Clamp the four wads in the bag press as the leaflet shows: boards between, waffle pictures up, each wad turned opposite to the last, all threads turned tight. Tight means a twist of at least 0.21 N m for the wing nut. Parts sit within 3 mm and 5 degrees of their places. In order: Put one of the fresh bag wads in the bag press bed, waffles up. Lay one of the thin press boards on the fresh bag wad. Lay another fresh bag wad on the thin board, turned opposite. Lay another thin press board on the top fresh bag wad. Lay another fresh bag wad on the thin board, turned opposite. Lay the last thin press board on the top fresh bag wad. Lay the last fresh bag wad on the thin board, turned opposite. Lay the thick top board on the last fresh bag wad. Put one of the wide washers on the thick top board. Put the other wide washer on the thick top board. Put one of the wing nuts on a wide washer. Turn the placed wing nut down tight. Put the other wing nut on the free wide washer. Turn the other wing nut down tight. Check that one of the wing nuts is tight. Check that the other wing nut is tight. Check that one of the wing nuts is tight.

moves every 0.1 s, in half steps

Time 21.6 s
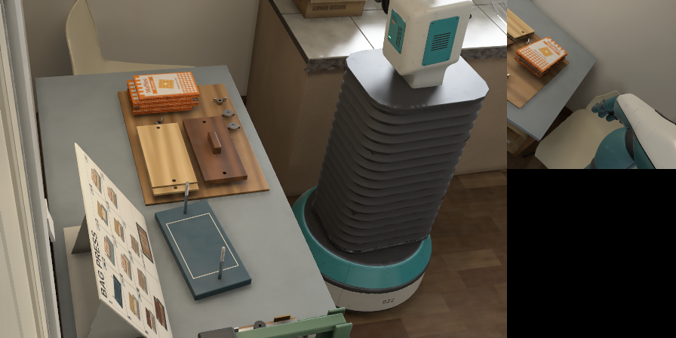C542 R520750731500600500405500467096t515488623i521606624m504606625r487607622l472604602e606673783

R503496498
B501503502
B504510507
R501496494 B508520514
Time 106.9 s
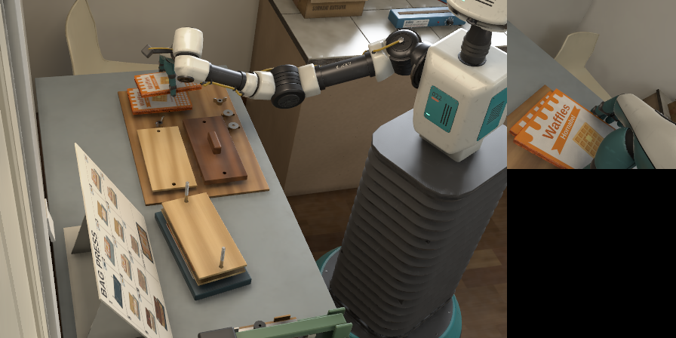C542 R473783649498600503462497593091t515494625i521601626m504599625r487602622l472598606e556770637

R526462402499466498500
R527470396499462498500
R529472395500462500500
R529472395500462500500
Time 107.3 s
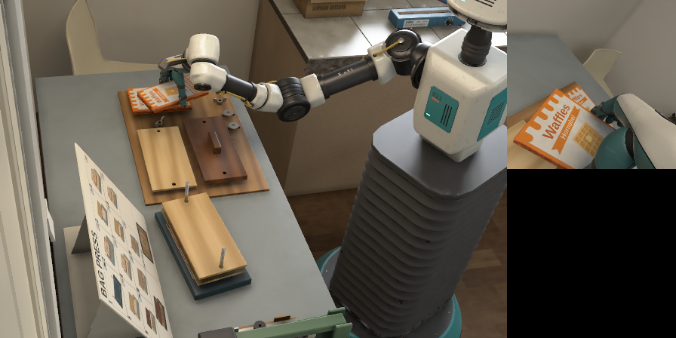C542 R479778628498600503440497580091t515494625i521601626m504599625r487602622l472598606e559774628

R528470393499462498500
R528470393499460498500
R526470394499462498500
R527472396499462498500
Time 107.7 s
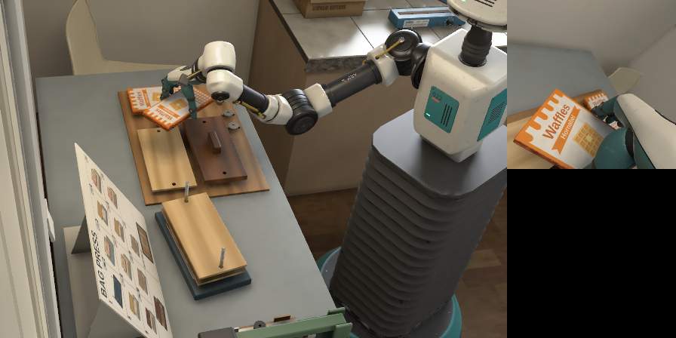C542 R484772607499600502421498561091t515494625i521601626m504599625r487602622l472598606e562774615

R527472396499462498500i500493502m500497501r500499500
R528474393498462501500
R528478393498462501500
R528484393499460498500
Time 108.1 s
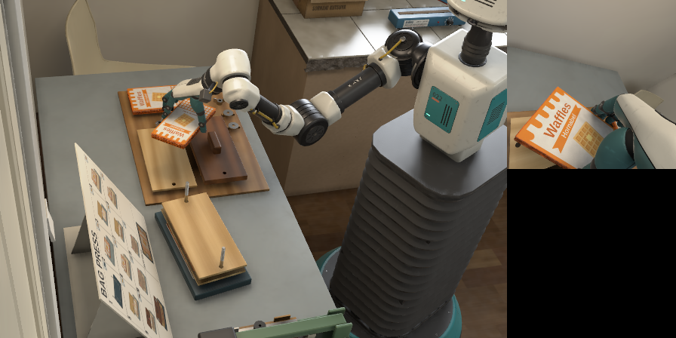C542 R489768585499600501407498538091t515495625i521601626m504600626r487601622l472598606e567772603

R528492393499460498500t500515503r500498500
R527496392499460498500
R528496393498462501500
R529496395498462501500
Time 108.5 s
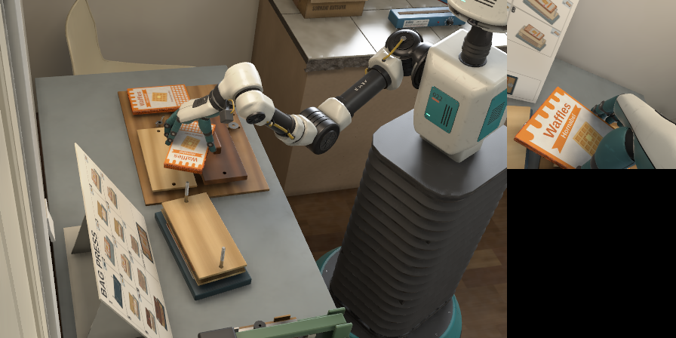C542 R494768564499600501401499511092t515494625i521602626m504600626r487600622l472598606e573770592

R530496392497462499500
R530496392499460498500
R528496393499460498500
R527494392498460501500
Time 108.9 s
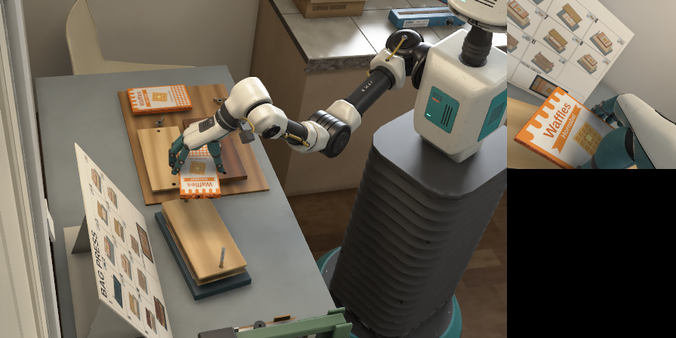C542 R500768542500600501401500483092t515494625i521602626m504600626r487600622l472598606e578765583

R527496396498462501500
R526498406498466501500
R523502422499472498500t500515503i500493502r500498501
R516512443499480498500
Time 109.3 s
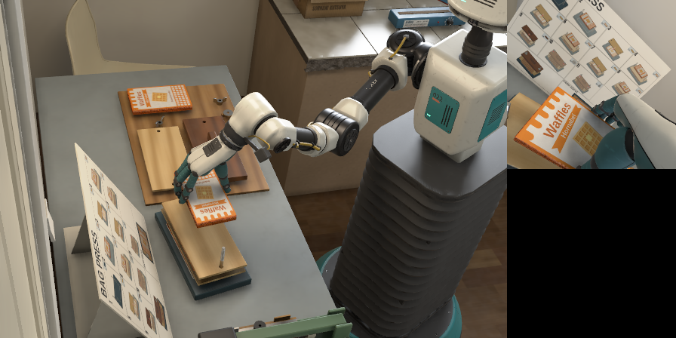C542 R504769524501600501408501461092t515494625i521602626m504600626r487600622l472598606e582758578

R511516460498486501500
R510512478498492501500
R506502491
hold
hold
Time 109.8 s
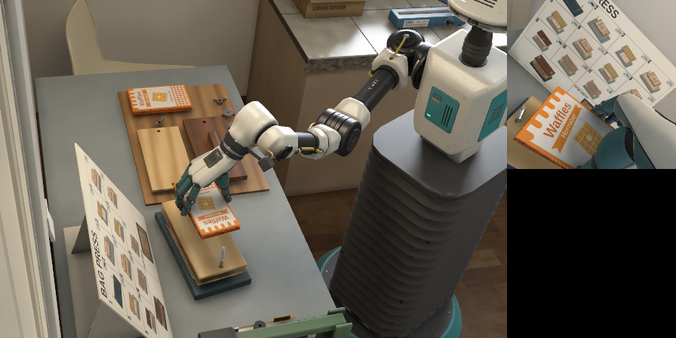C542 R505771520500600500410500457092t515494625i521602626m504600626r487600622l472598606e583757576

hold
hold
R501496502
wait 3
R503514501501498502500
